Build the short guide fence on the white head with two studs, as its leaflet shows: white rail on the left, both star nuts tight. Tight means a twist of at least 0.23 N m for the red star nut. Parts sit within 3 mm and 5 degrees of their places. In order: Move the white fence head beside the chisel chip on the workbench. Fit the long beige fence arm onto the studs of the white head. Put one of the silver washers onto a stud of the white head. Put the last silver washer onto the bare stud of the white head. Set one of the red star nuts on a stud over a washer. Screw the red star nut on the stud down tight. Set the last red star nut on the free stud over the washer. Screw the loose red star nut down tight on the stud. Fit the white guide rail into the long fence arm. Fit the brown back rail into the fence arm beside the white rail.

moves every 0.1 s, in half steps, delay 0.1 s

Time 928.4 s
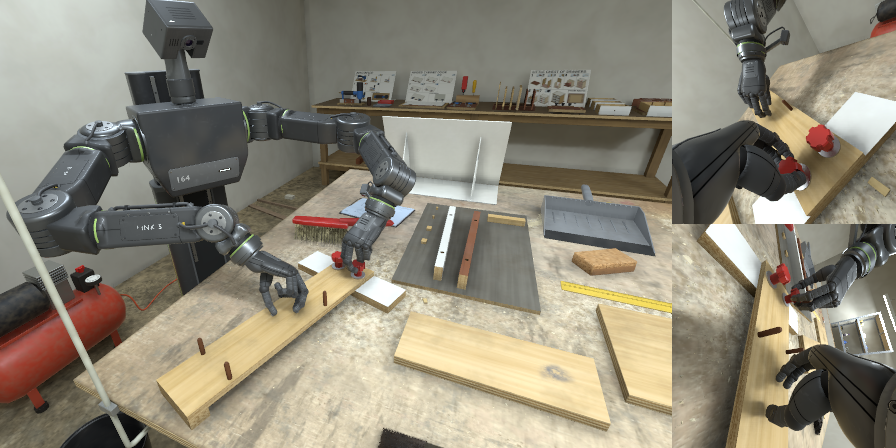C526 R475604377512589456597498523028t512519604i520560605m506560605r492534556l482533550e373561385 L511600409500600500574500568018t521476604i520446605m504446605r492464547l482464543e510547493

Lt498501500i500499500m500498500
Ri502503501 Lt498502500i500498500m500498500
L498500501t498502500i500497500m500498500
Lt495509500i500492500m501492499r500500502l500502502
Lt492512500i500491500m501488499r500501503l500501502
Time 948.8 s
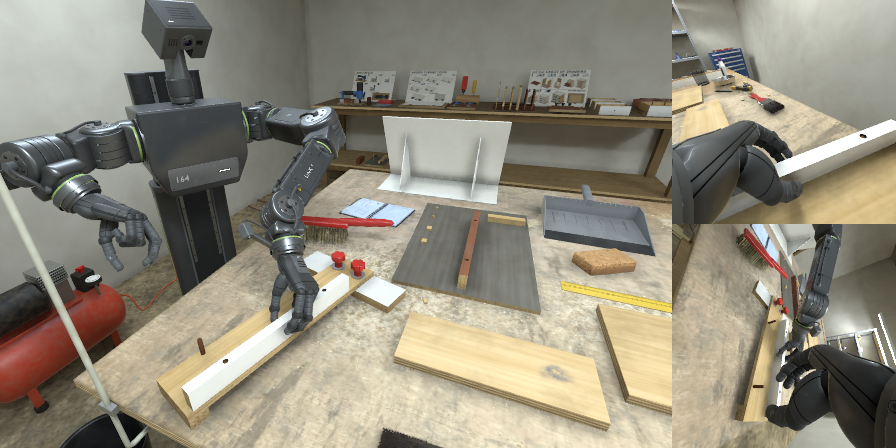C526 R418570366517589457593500536028t512519604i520560605m506560605r492534556l482533550e320545391 L477600364467585459422500562029t512481605i520440606m505440605r492466555l482467550e491540467

L505426506e506456513
L517404516e513440522
L536406532500498500500
L566434552500494500500l500499500
L590468570501494502500
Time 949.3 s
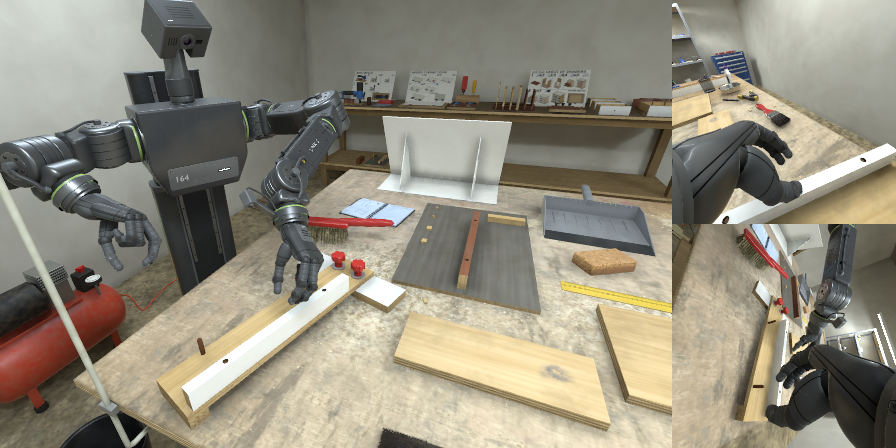C526 R418570366517589457593500536028t512519604i520560605m506560605r492534556l482533550e320545391 L481584367468585458421501562029t512481605i520440606m505440605r492466555l482468550e494531470

L603490579501494502500e557488579
L608498583500494500500
L608500583500492500500
L606500584500492500500
L608500585502492499500e537500580
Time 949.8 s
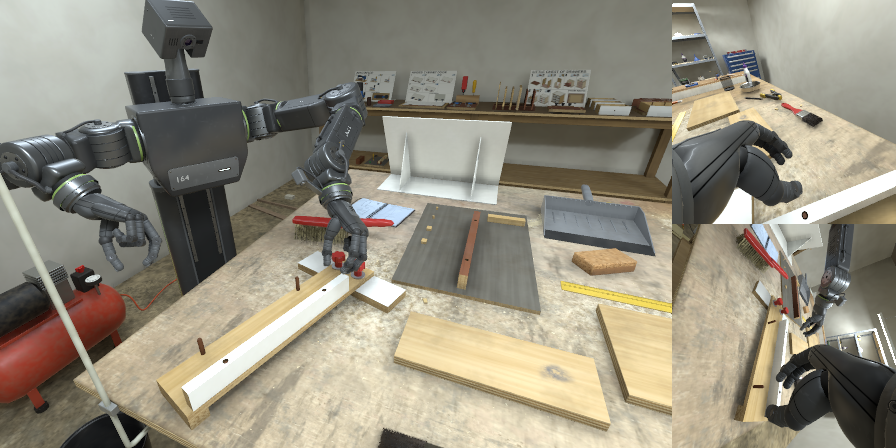C526 R418570366517589457593500536028t512519604i520560605m506560605r492534556l482533550e320545391 L503582383470585456418501557029t512481605i520440606m505440605r492466555l482467550e506528487

L608500585502492499500e532500578
L608500583502492499500e525500574
L608500583501492502500
L608500583500492500500
L608500583500492500500
